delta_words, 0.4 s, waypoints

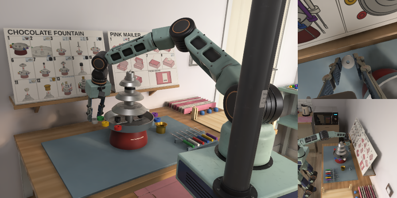R -231 419 1062, -17 96 24, 82 -1 58, 34. Base. Camera 1358, 1 29 96, 100 -5 0

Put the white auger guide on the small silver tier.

R right 35 up 136 near 32 tipaway 0 close 33
